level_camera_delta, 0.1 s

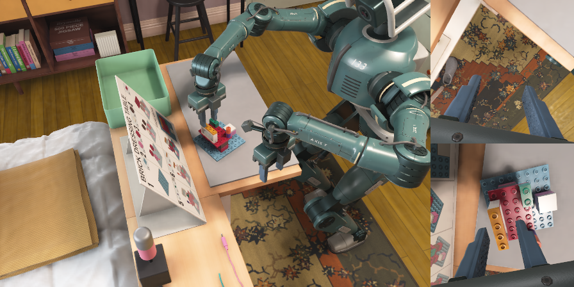R -46 898 894, 0 100 0, 76 0 65, 34. L 131 888 678, 0 100 0, 76 0 65, 53. Base. Camera 1028, -2 75 66, 100 3 0

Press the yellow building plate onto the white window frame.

R498475531500500500540 L500500500500500500514 B500500500
